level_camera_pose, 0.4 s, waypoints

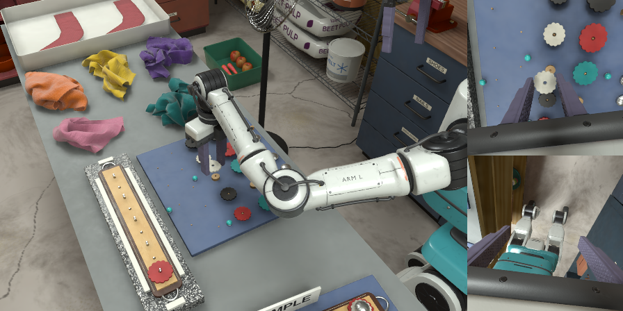R 470 643 1083, 6 95 -31, 83 12 54, 128. L -50 842 809, -1 100 0, 74 1 67, 42. Base. Camera 923, 0 71 71, 100 0 0
R618661521506595469583512554128 L487711452499600500574501567042 B500500500

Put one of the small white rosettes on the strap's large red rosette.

L480704431499600500574500567042
